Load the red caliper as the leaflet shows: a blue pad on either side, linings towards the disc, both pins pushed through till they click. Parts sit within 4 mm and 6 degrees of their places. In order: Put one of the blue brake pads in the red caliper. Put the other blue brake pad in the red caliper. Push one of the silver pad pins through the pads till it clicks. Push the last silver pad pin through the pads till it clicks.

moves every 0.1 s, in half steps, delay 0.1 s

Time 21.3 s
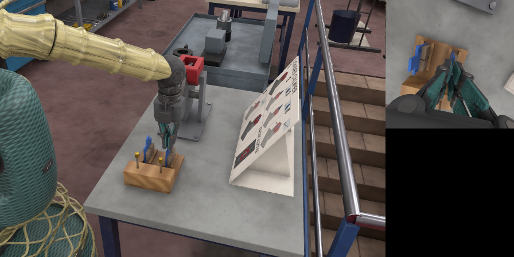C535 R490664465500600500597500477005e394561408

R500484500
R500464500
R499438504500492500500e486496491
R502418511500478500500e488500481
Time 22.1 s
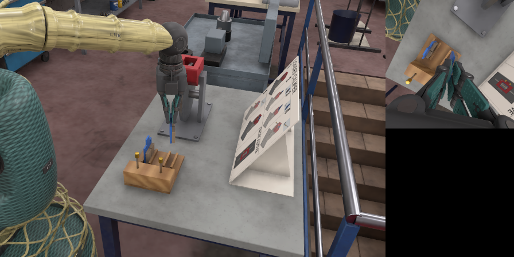C535 R491641470501600502599499516005e393562401

R511436542503420497500e540526476
R511438542505420497500e541526483
R511440542505420497500e543526489
R511440542503422495500e544524496
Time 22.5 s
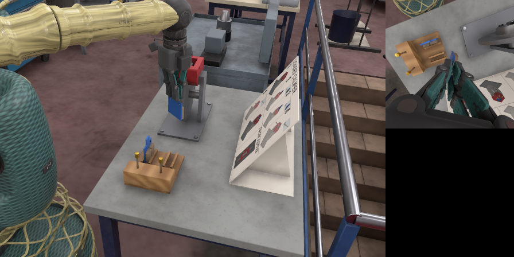C535 R494627478501600505571496570005e401567396

R511440542502422492500e543524502
R511440542504420493500
R512440544504420493500
R512444546502422492500e546522525
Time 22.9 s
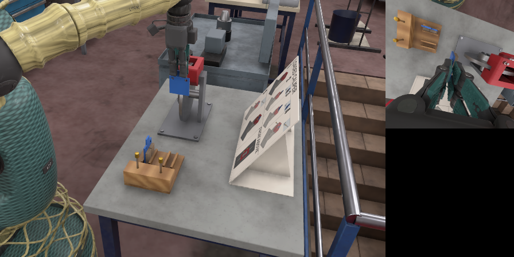C535 R496613487502600509517491598005e411573396

R513448552502420492500e549524530
R516454557502420490500e549524538
R517462561502422490500e545522545
R516470565503420488500e546522552
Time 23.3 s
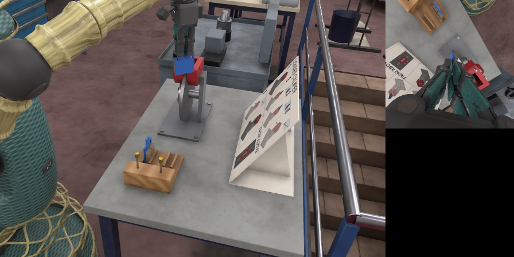C535 R499602499503599512457491590005e421578403

R519478570501420488500e545526553
R519484570501424488500e542526557
R519492570503430488500e536524558
R517500568502442490500e530522556
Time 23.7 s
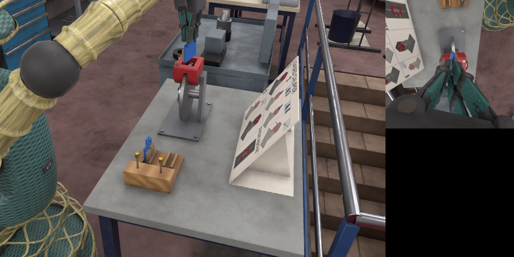C535 R503598514503599515413496550005e431583416

R515512559502460492500e526520547
R513524552499474494500e522518538
R507528530500488498500
R503526513
